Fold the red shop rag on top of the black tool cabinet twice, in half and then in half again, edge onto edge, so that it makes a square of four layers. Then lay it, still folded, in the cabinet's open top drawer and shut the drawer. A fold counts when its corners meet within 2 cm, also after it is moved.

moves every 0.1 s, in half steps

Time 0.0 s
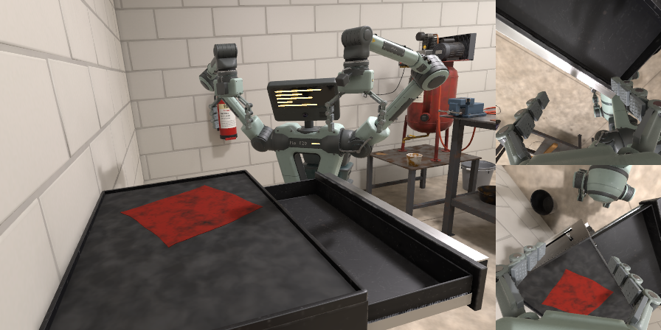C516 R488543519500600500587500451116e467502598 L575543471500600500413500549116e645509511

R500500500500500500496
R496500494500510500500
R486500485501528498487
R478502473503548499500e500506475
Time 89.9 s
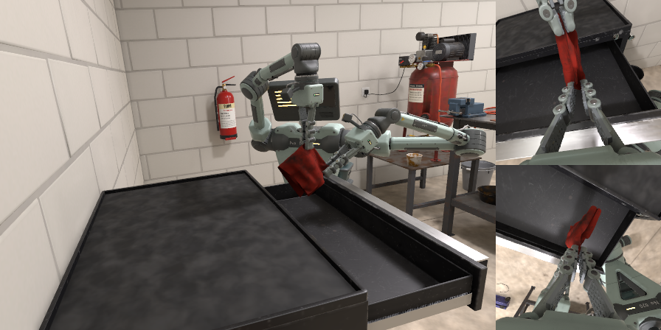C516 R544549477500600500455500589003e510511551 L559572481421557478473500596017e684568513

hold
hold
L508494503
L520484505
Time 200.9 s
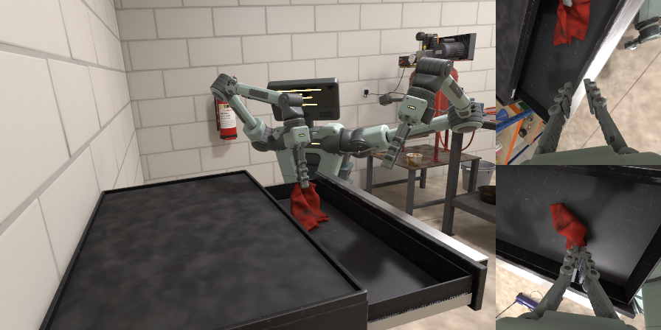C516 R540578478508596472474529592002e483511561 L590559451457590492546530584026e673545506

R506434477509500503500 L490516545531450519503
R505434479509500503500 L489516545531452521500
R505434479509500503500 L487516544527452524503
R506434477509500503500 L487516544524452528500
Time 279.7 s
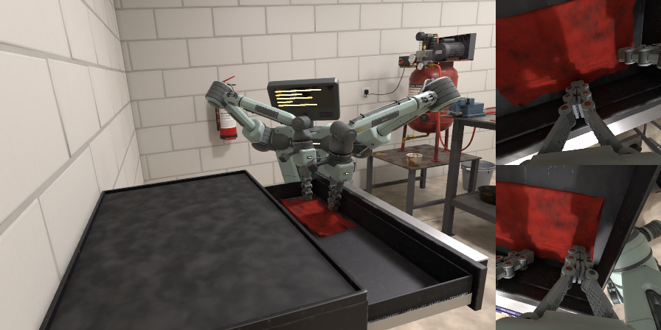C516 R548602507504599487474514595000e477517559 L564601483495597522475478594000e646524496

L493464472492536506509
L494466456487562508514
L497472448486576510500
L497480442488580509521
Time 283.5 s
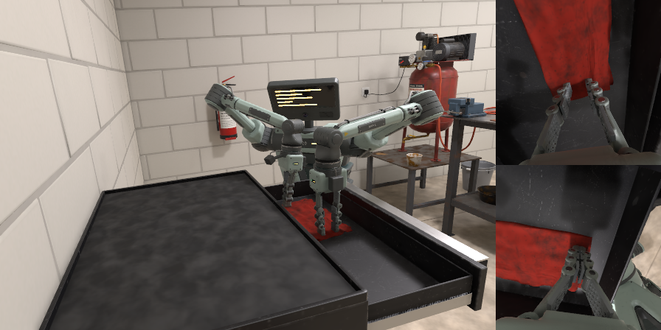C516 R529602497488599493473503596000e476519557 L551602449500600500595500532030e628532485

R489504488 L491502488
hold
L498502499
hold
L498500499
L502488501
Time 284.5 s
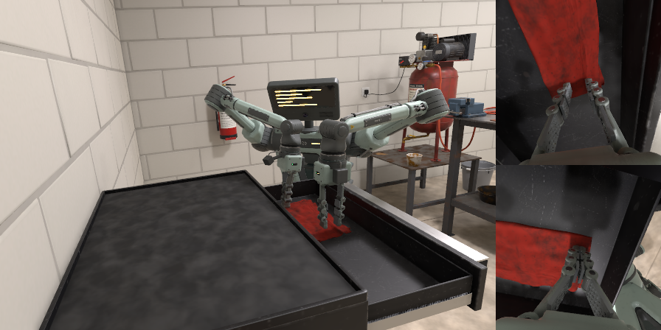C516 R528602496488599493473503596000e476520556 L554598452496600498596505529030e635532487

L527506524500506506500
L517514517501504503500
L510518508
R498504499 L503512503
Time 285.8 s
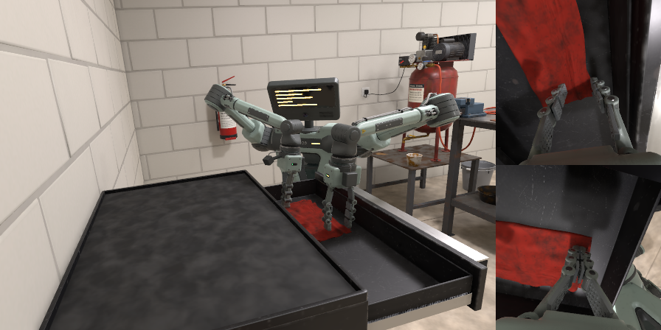C516 R528602496488599493473503596000e476520556 L559601453493600498596508527050e642535488

L503502484
L503504486
L501506492
L501504496
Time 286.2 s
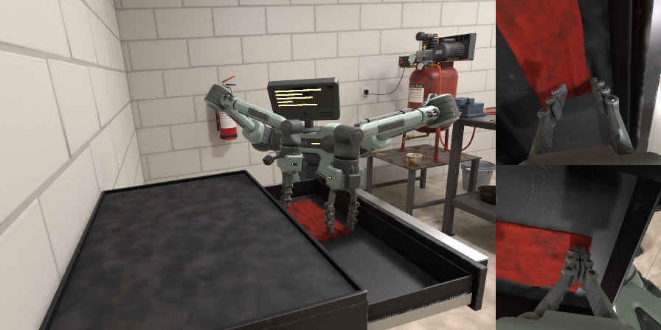C516 R528602496488599493473503596000e476520556 L560602451493600498596508527050e642535487

hold
hold
hold
L501504496
L504504495
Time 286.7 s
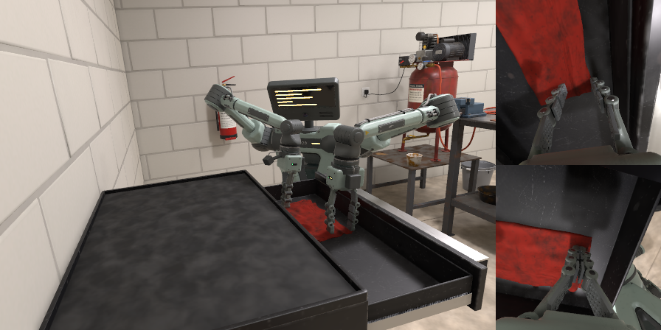C516 R528602496488599493473503596000e476520556 L560602450493600498596508527050e642535487

L506504494
L507504492
L507504492
L509504493
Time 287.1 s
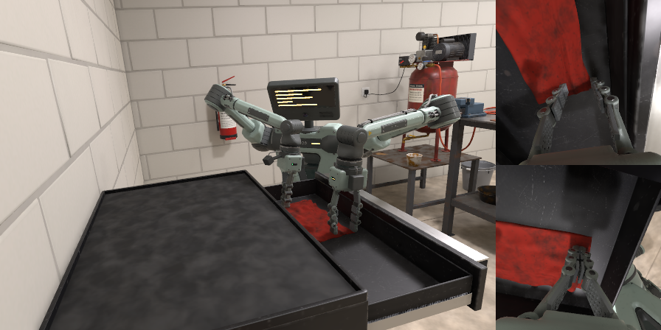C516 R528602496488599493473503596000e476520556 L562602449493600498596508527050e642536487

L510504491
L508504490
hold
L501502498
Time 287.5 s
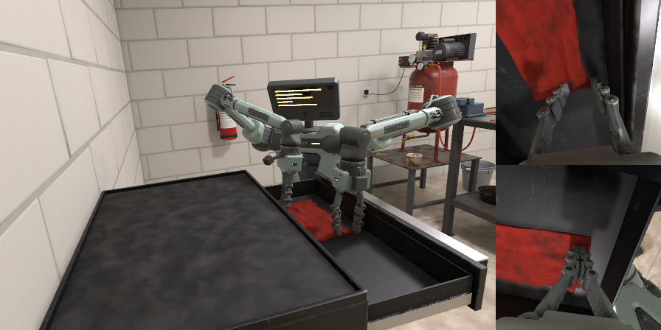C516 R528602496488599493473503596000e476520556 L563602447493600498596508527050e643536487

hold
hold
L501502496
L505502493
L505502491
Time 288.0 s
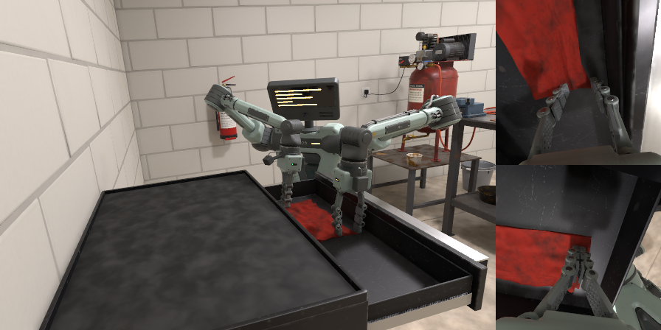C516 R528602496488599493473503596000e476520556 L564602446493600498596508527050e643536487

L505502493
hold
L501502498
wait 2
L497502501
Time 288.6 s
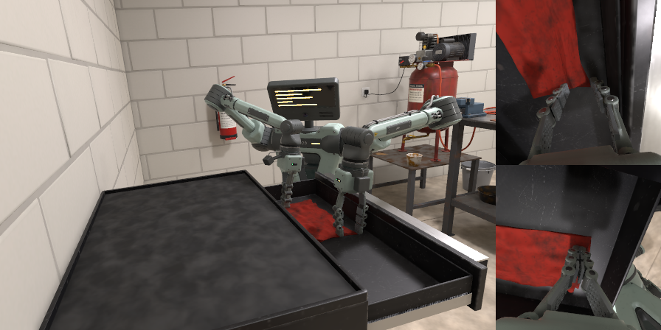C516 R528602496488599493473503596000e476520556 L564602446493600498596508527049e644537487

L495500502
L493494502
L495488502
L497482501
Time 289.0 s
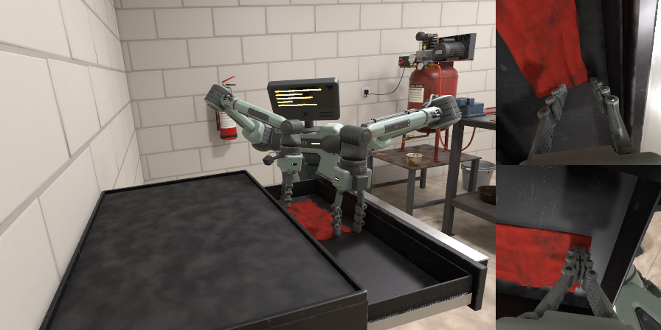C516 R528602496488599493473503596000e476520556 L563601446493600498596508527050e643536487

L500482500
L500488500
hold
hold
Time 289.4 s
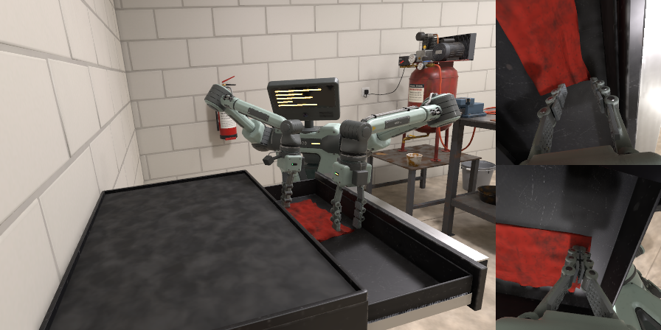C516 R528602496488599493473503596000e476520556 L563598446493600498596508527050e643535488

hold
R501490498 L499488497
R501476496 L500476494
R510472484501500498500 L507468479
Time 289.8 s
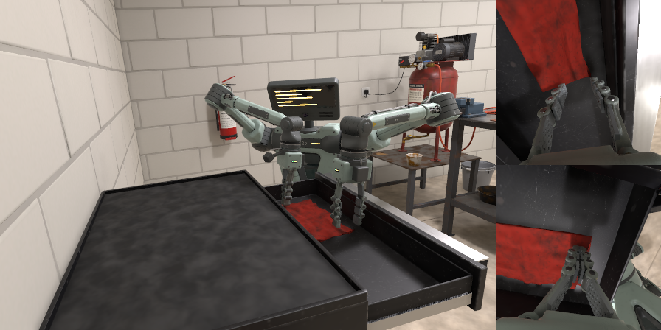C516 R529599495488599493473503596000e476519557 L563595445493600498596508526050e642534488

R521478471501498496510 L514468460501500498496
R528486461505496493507 L515472446501500496500
R530492457505496493508 L516474442502500494494
R528494457503498492500 L517472440500500494500
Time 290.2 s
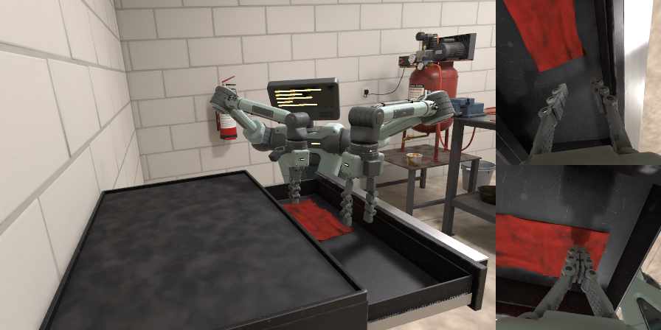C516 R535596486493600496471502596001e481522551 L567588433496600500596504527044e637533487

R530492457503498492509 L517472438499500496494
R530492457505498493500 L519474439499500496500
R530492457505496493505 L519474441499500496500
R526494462502496494500 L513476450499500496500
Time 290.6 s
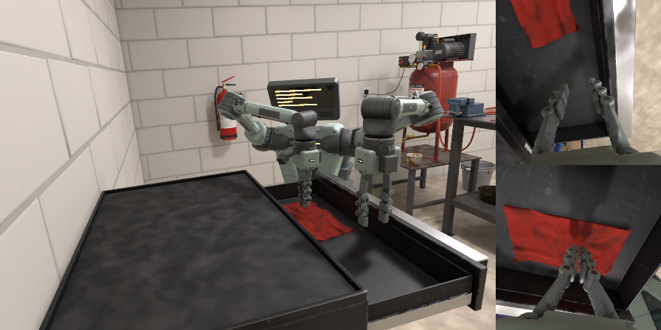C516 R541594477498600500469500595004e489527544 L571582420498600501596501526041e628532484

R519494471501498496500 L509482461
R512496485 L506490477499500497500
L503498492
R500500500498500499500
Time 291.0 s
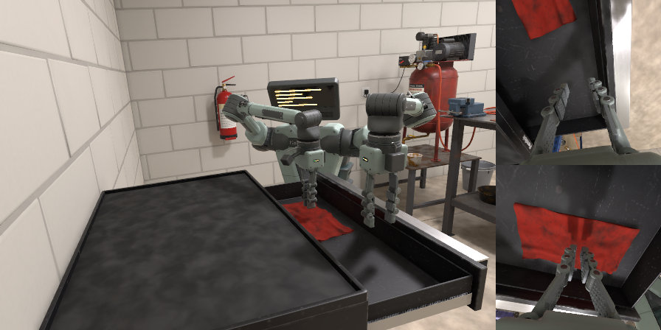C516 R543593474500600500468499595010e492529541 L572580416500600500596500526041e622533483

hold
hold
hold
R500504500500500500510 L510486508499500504495
R503506499500500500522 L521470518497500509490
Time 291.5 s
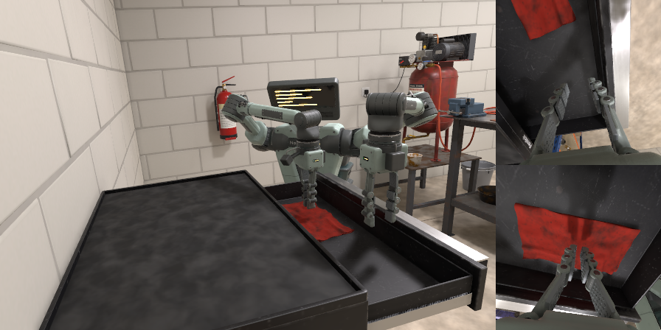C516 R543594474500600500468500595010e492529541 L573579417499600500596501526041e625532484

R507508498 L527460524495500513500
R508510496500500500535 L529458527497500514485
R506510496 L531458528497500514500
R505510498500498500540 L531458528497500514495
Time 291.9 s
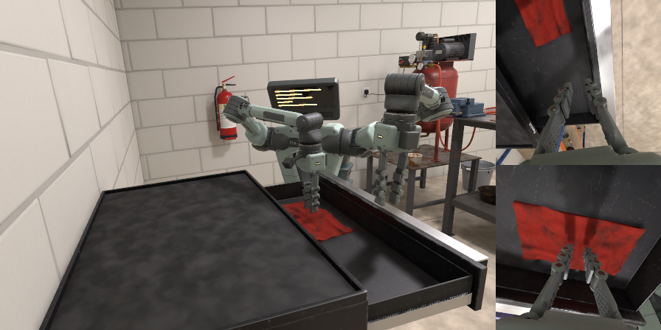C516 R545595473500600500468500595028e493530540 L579570422489599496596512526026e639530489

R505512498 L532458528497500516500
R505514498 L532460528497500516493
R503518499 L536466530497500516500
R500522500 L537472534497500516494
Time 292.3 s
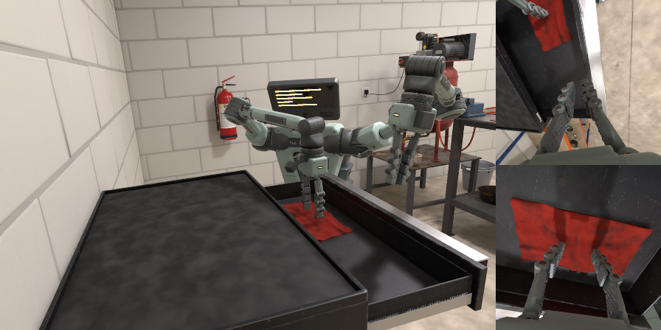C516 R546599473500600500467500594056e494531539 L587561429476597493593525526015e652532495

R500522500 L536478532497500516500
R500520500 L529482525497500514500
R500512500 L516490514
L504496506
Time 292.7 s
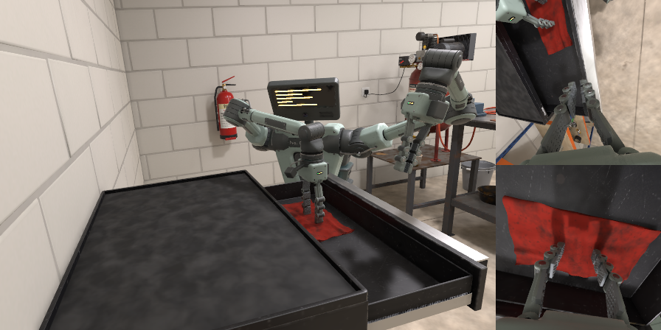C516 R546602473500600500467500595056e493532539 L593557435467594490590535525010e663536500

hold
L501502498502500501500
L501502498
R500506500500500500490
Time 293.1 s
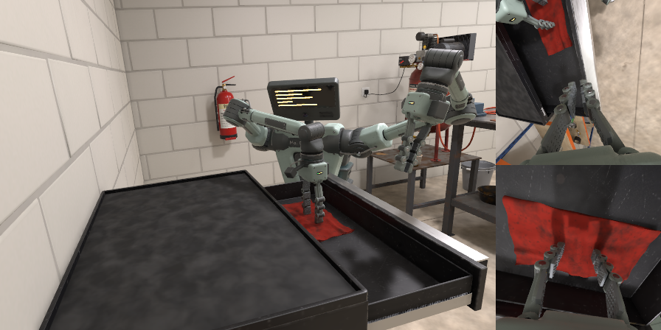C516 R546602473500600500467500595056e493532539 L593557435467594491590534525010e663536500

R500506500500500500490
R500506500500500500490
R500506500500500500490
hold
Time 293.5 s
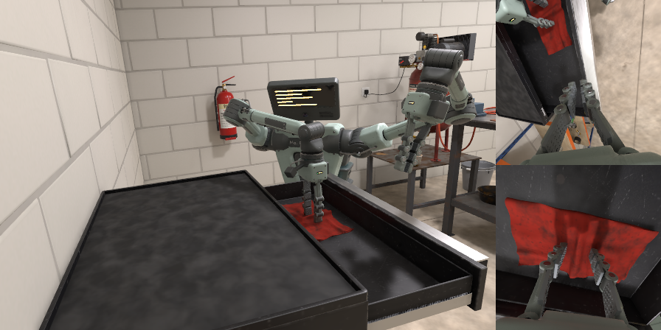C516 R546602473500600500468500595047e493532539 L593557435467594491590534525010e662536499

R500506500500500500497
hold
hold
R500508500500498500490
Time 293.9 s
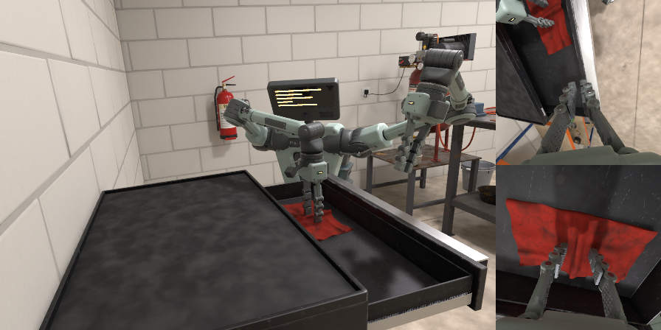C516 R546602473500600500468500595044e493532539 L593557435467594491590534525010e662536499

R500508500500498500490
hold
R500508500500500500497
hold
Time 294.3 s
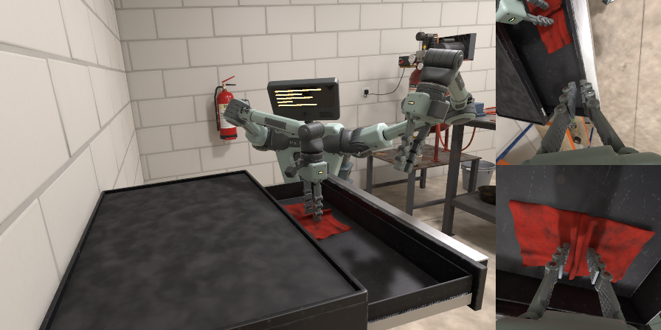C516 R546602473500600500467500594035e493532539 L593557435467594491590534525010e662536499

hold
hold
hold
R500508500500500500490
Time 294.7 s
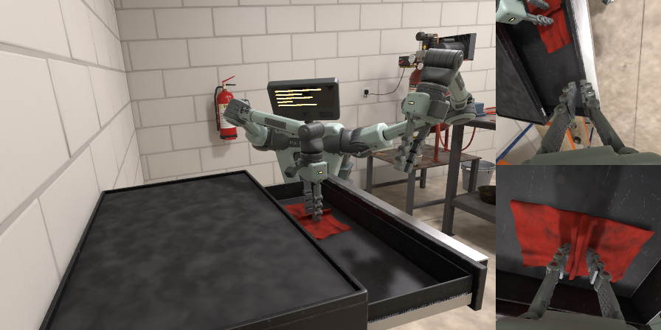C516 R546602473500600500467500594031e493532539 L593557435467594491590534525010e662536499

R500508500500500500490
hold
R500508500500500500497
hold
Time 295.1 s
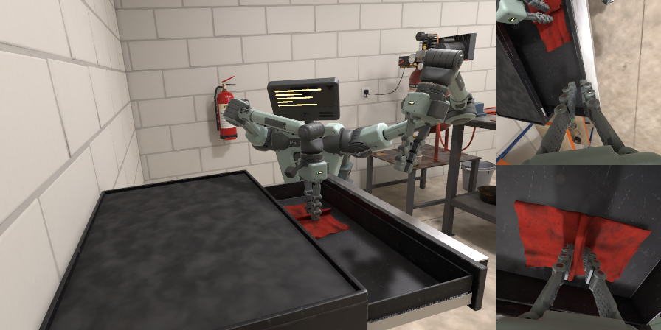C516 R546602473500600500467500594020e493532539 L593557435467594491590534525010e662536499

hold
R500508500502500501490
hold
hold
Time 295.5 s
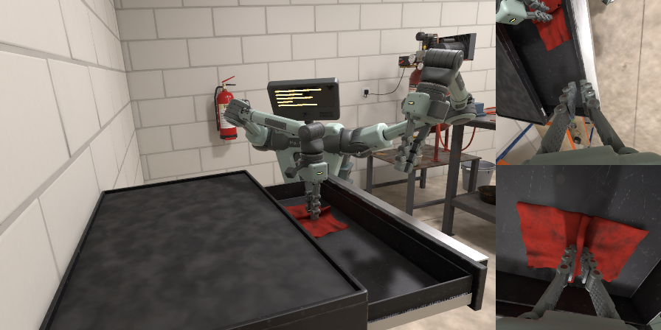C516 R546602473500600500467500595010e493533539 L593557435467594491590534525010e662536499

R499506502500500500497
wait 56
R500504500500500500509
R500502500
hold
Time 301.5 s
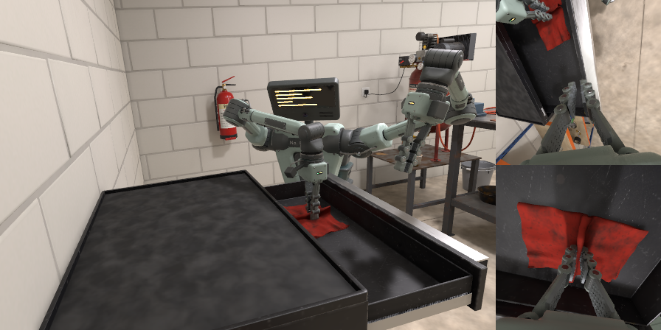C516 R546602473500600500467500595007e493532539 L593557435467594491590534525010e662536499

R500500500
R502498501
R504498501
R511498506
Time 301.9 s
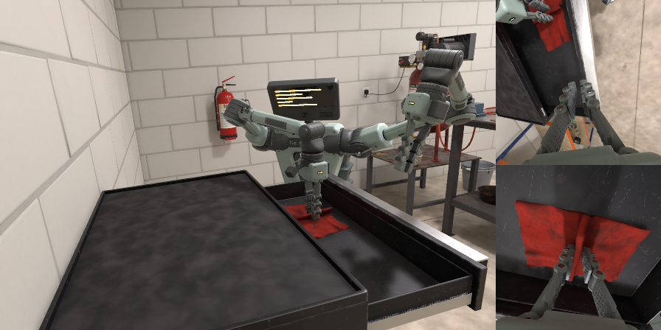C516 R546602473500600500468500595016e493532539 L593557435467594491590534525010e662536499

R520500509
R525500509
R521500507 L500500500
R513502505
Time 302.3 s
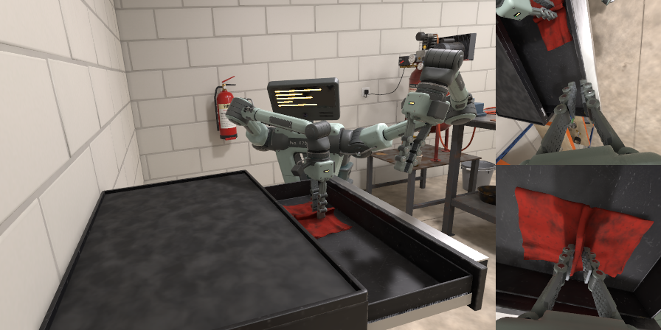C516 R551602475500600500467500595016e495531539 L593557435467594491590534525010e662536499

R506504502
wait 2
R500504500500500500492
R500504500500500500492
R500504500500500500492
hold
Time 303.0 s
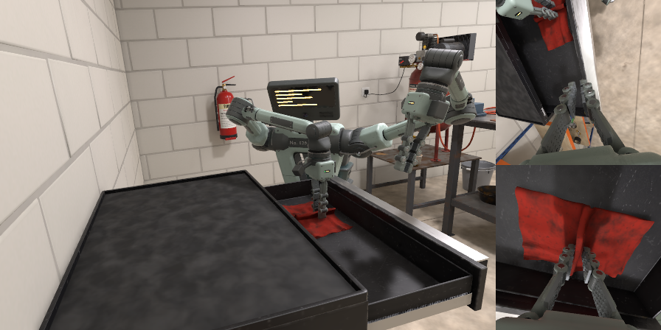C516 R551602475500600500468500595015e496531539 L593557435467594491590534525010e662536499

hold
R500502500501500498494
hold
hold
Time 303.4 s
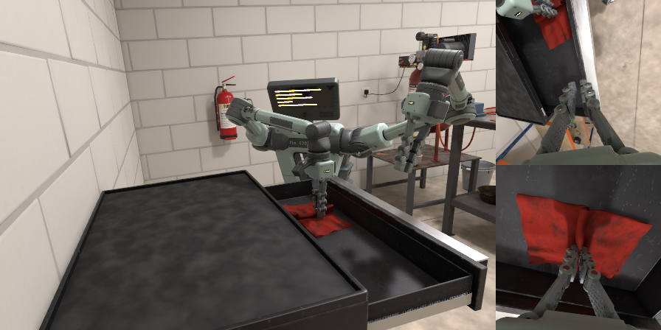C516 R551602475500600500467500595004e495532539 L593557435467594491590534525010e662536499

hold
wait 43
R500488500
R500472500
R501460498497500501500
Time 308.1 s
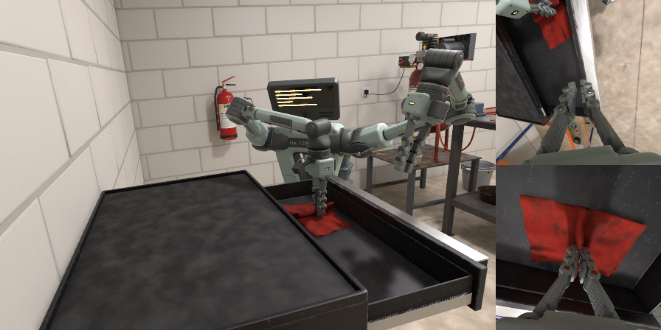C516 R551599475501600500467500595004e496531539 L593557435467594491590534525010e662536499

R499454496496500501500
R498448493492500497500
R499440491489500496500
R500438487487500495500
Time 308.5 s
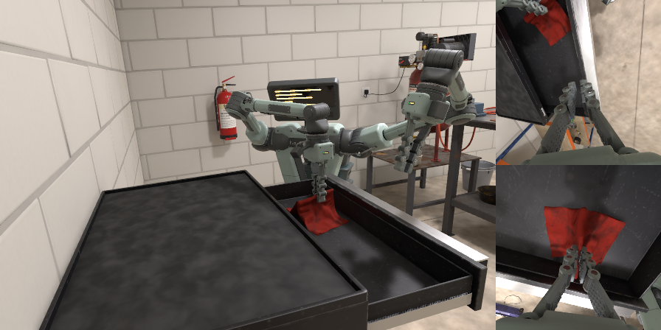C516 R551587474502600494468506594004e495526542 L593557435467594491590534525010e662536499

R502442482486500497500
R504448470484502497500
R506454460483502494500
R509460450483504494500
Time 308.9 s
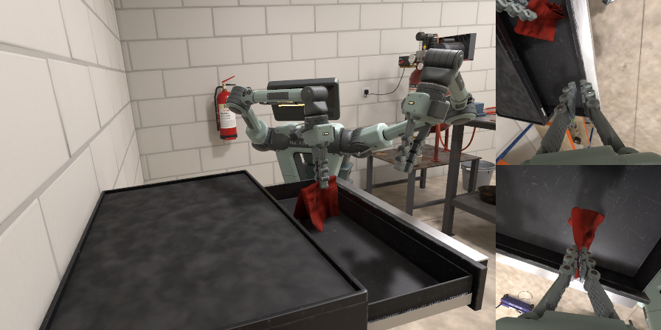C516 R552575467505598482469519593004e496522545 L593557435467594491590534525010e662536499

R511466445485504495500
R512472447485504495500
R509476456487504495500
R504486476
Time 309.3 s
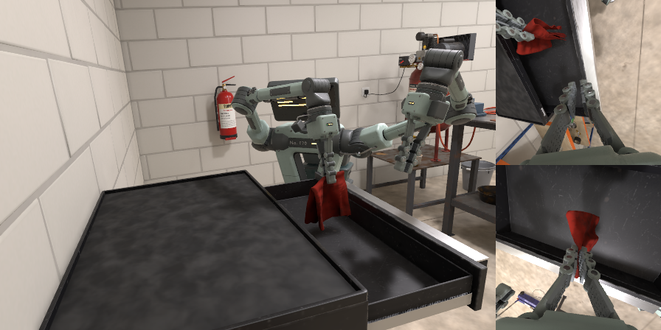C516 R554569456508596472473529592004e501523543 L593557435467594491590534525010e662536499

R501496492496500501500
hold
hold
hold
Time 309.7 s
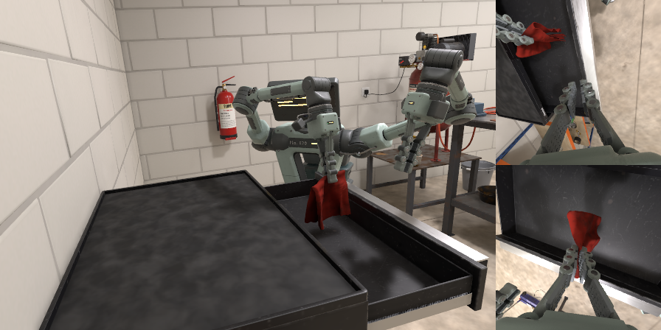C516 R554568455508595470473531591004e502523543 L593557435467594491590534525010e662536499

hold
hold
hold
hold
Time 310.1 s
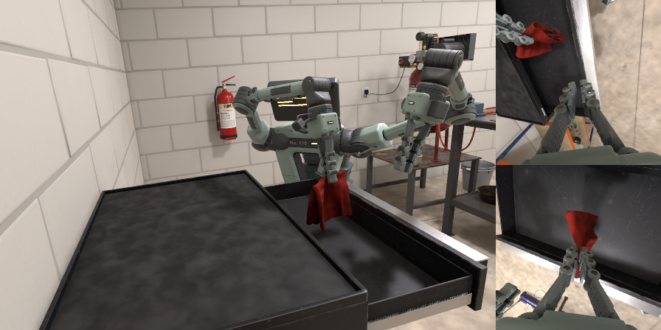C516 R554568455508595470473531591004e502523543 L593557435467594491590534525010e662536499

hold
hold
hold
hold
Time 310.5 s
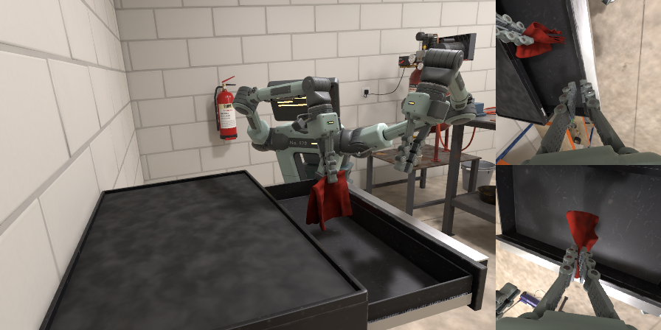C516 R554568455508595470473531591004e502523543 L593557435467594491590534525010e662536499

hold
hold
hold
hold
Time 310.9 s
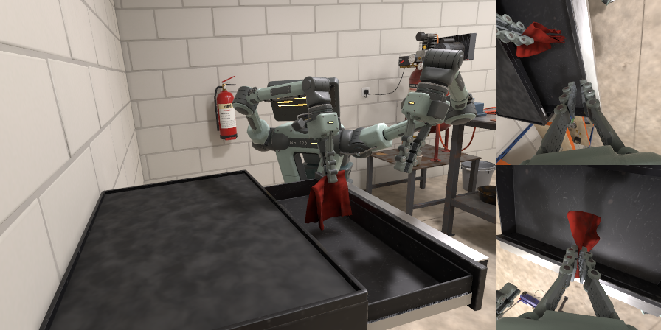C516 R554568455508595470473531591004e502523543 L593557435467594491590534525010e662536499

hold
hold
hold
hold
